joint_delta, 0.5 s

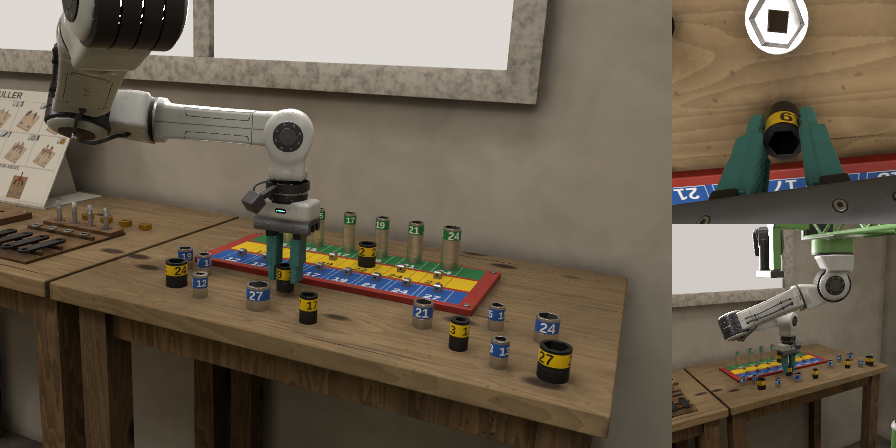R joints -60 69 106 121 -64 -88 -69, 646 -30 24, 0 0 -100, -8 100 0, 28. Torso joints 481. Base. Camera -248 -522 356, 88 40 -24, 42 -91 4

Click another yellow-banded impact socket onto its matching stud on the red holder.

R576556431370413513711472 B500500500
